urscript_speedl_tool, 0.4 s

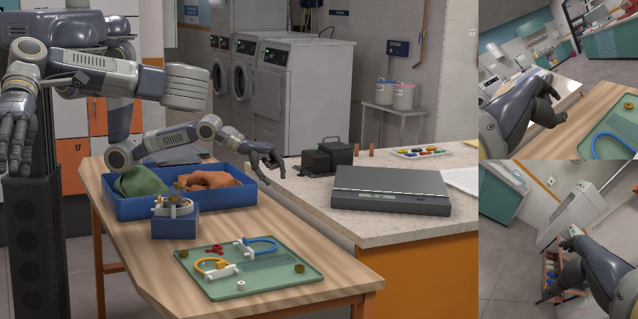R -362 275 970, 0 94 -34, 13 -34 -93, 96, tips 15 -12 123, 21 106 124, 4 106 125, -13 107 122, -28 104 102. L 104 497 1672, 42 88 -23, -91 42 -3, 17, tips 15 -25 124, 15 -70 126, 7 -44 74, -10 -40 66, -22 -39 59. Base. Camera 699, 0 26 97, 100 -1 0

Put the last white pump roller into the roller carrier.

speedl(in_tool([0.000, 0.000, 0.000, 0.00, 0.00, 0.00]), a=5) # right
rq_move(0) # right
set_thumb([0.000, 0.000, 0.000]) # right
set_index([0.000, 0.000, 0.000]) # right
set_middle([0.000, 0.000, 0.000]) # right
set_ring([0.000, 0.000, 0.000]) # right
set_little([0.000, 0.000, 0.000]) # right
speedl(in_tool([0.266, 0.078, 0.080, -0.66, 0.49, 0.12]), a=5) # left
rq_move(209) # left
set_thumb([0.000, 0.000, 0.000]) # left
set_index([0.000, 0.000, 0.000]) # left
set_middle([0.000, 0.000, 0.000]) # left
set_ring([0.000, 0.000, 0.000]) # left
set_little([0.000, 0.000, 0.000]) # left
set_base([0.000, 0.000, 0.000])
